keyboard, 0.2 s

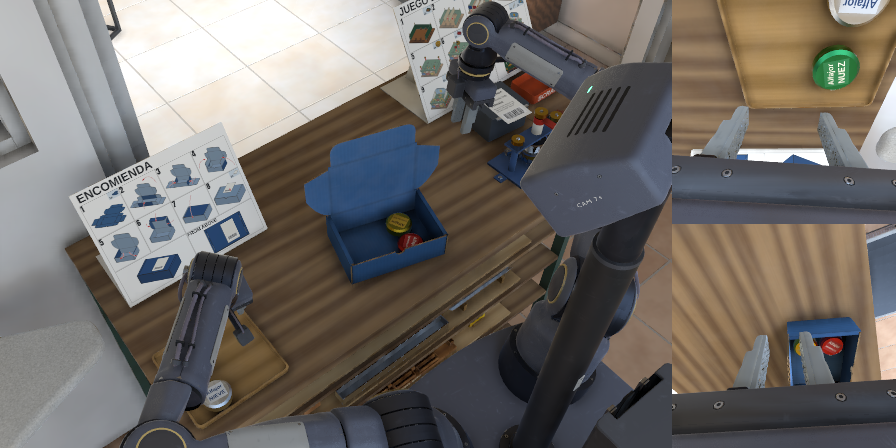R 229 925 1073, -10 99 -4, 36 -1 -93, 30. L -249 1040 681, -16 95 28, -87 0 -49, 67. Base. Camera 1150, -3 76 65, 100 3 0

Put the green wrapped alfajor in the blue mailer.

L> a30 f14 s26 i1 q1
